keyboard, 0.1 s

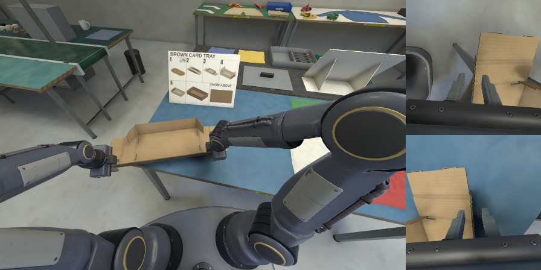R 52 562 350, -5 95 31, 15 31 -94, 30. L -371 563 283, -5 95 31, -15 -32 94, 30. Base. Camera 625, 0 78 62, 100 0 0

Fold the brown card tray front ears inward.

R> a1 f7 w3 L> f7 w3
